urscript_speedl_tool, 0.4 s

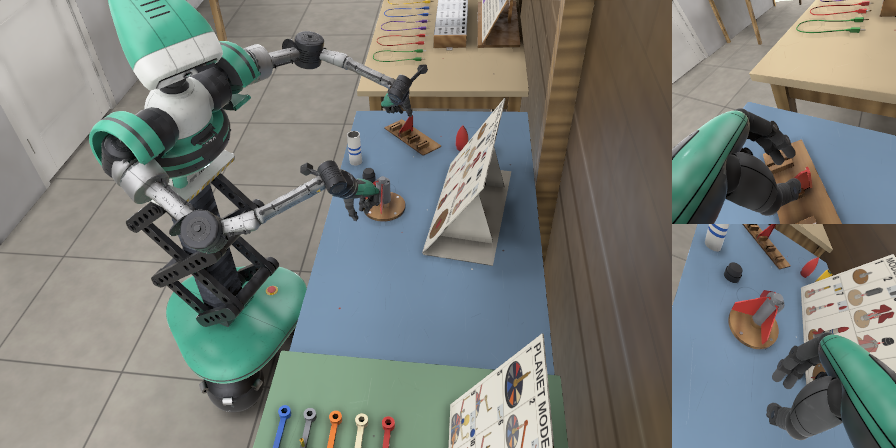R -42 1049 1207, 1 100 0, 61 0 79, 23, tips 15 28 124, 24 66 126, 6 66 126, -10 40 66, -22 39 59. L 129 1097 1766, 36 90 23, 53 0 -84, 23, tips 15 -28 124, 24 -66 125, 6 -66 125, -10 -40 66, -22 -39 59. Base. Camera 1193, -7 67 74, 99 10 0

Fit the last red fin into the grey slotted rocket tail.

speedl(in_tool([0.000, 0.000, 0.000, 0.00, 0.00, 0.00]), a=5) # right
rq_move(193) # right
set_thumb([0.000, 0.000, 0.000]) # right
set_index([0.000, 0.000, 0.000]) # right
set_middle([0.000, 0.000, 0.000]) # right
set_ring([0.000, 0.000, 0.000]) # right
set_little([0.000, 0.000, 0.000]) # right
speedl(in_tool([-0.016, 0.001, 0.029, 0.00, 0.00, -0.02]), a=5) # left
rq_move(194) # left
set_thumb([0.000, 0.000, 0.000]) # left
set_index([0.000, 0.000, 0.000]) # left
set_middle([0.000, 0.000, 0.000]) # left
set_ring([0.000, 0.000, 0.000]) # left
set_little([0.000, 0.000, 0.000]) # left
set_base([0.000, 0.000, 0.000])
